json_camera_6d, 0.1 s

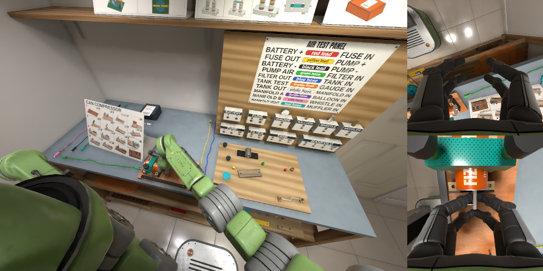R -206 179 774, -24 56 79, 23 -76 60, 0, tips 19 -9 146, 18 8 145, -18 4 145, -18 -6 146. L -531 239 590, -10 62 78, -84 -47 26, 37, tips 18 27 146, 18 -27 147, -18 -26 146, -18 26 146. Base. Camera 747, 0 -67 -74
{"right": {"position": [-0.206, 0.179, 0.774], "rotation": [-0.943, -0.329, -0.049, 0.234, -0.761, 0.605], "gripper": 0.000, "thumb": [0.019, -0.009, 0.146], "index": [0.018, 0.008, 0.145], "middle": [-0.018, 0.004, 0.145], "ring": [-0.018, -0.006, 0.146]}, "left": {"position": [-0.531, 0.239, 0.590], "rotation": [-0.529, 0.626, -0.573, -0.842, -0.471, 0.263], "gripper": 0.037, "thumb": [0.018, 0.027, 0.146], "index": [0.018, -0.027, 0.147], "middle": [-0.018, -0.026, 0.146], "ring": [-0.018, 0.026, 0.146]}, "base": [0.000, 0.000, 0.000]}

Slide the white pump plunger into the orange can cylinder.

{"right": {"position": [-0.209, 0.178, 0.774], "rotation": [-0.943, -0.328, -0.050, 0.233, -0.762, 0.605], "gripper": 0.000, "thumb": [0.019, 0.007, 0.138], "index": [0.018, -0.014, 0.134], "middle": [-0.018, -0.018, 0.131], "ring": [-0.018, 0.017, 0.132]}, "left": {"position": [-0.531, 0.239, 0.590], "rotation": [-0.529, 0.626, -0.573, -0.842, -0.471, 0.263], "gripper": 0.038, "thumb": [0.018, 0.026, 0.146], "index": [0.018, -0.027, 0.147], "middle": [-0.018, -0.027, 0.147], "ring": [-0.018, 0.027, 0.146]}, "base": [0.000, 0.000, 0.000]}
